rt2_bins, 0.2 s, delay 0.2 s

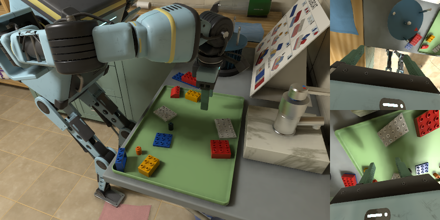R 595 -118 74, -1 0 -100, 6 -100 0, 57. L 482 294 301, 0 0 -100, 0 -100 0, 110. Camera 717 -649 475, -34 69 -63, 91 40 -5

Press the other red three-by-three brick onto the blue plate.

0 147 97 126 127 128 142 122 128 128 128 128 128 128 0
